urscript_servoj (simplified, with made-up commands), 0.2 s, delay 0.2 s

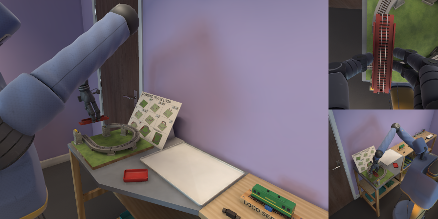R joints 126 -11 -100 109 -69 17 -58, 518 300 166, 22 0 -98, -2 -100 0, 37, tips 0 -31 176, 15 28 178, -15 28 178. Torso joints 604. Camera 98 -824 566, 63 72 -29, 76 -65 2
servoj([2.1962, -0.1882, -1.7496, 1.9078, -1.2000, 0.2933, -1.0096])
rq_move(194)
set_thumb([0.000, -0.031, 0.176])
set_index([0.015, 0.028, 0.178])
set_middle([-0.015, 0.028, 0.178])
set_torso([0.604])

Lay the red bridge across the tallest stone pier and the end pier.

servoj([2.1656, -0.2391, -1.7785, 1.8891, -1.1786, 0.2619, -0.9844])
rq_move(219)
set_thumb([0.000, -0.015, 0.171])
set_index([0.015, 0.015, 0.174])
set_middle([-0.015, 0.016, 0.175])
